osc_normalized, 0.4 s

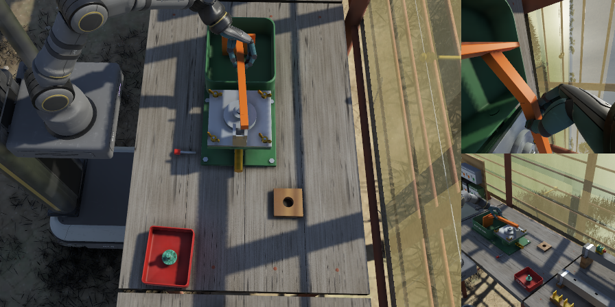R 543 135 165, 3 -59 -81, 100 6 0, 15, tips 13 24 104, 18 51 106, 3 52 105. Base. Camera 531 -585 1224, -1 39 -92, 100 2 0

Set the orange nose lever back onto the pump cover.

[-0.021, -0.003, -0.002, -0.002, -0.006, -0.025, 0.99, 0.000, 0.000, 0.000, 0.000, 0.000, 0.000, 0.000, 0.000, 0.000, 0.000, 0.000, 0.000]
